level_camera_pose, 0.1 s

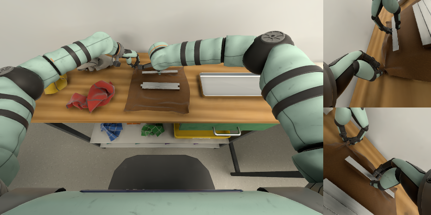R -11 474 458, 0 100 2, 4 -2 100, 9, tips 12 28 104, 20 49 105, 4 51 106. L -141 487 504, 2 100 2, -78 3 -63, 0, tips 13 -37 102, 19 -47 105, 4 -45 103. Base. Head 0 55. Camera 1354, 0 88 47, 100 0 0
R497619365500600502504498600009t500500500i500500500m500500500 L465622376502600502422503437000t500500500i500500500m500500500 B500500500 E500500

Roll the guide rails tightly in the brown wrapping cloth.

R498616362501600502504498600000t505526489i497484493m500491496 Lt502492497i498509497 E499500
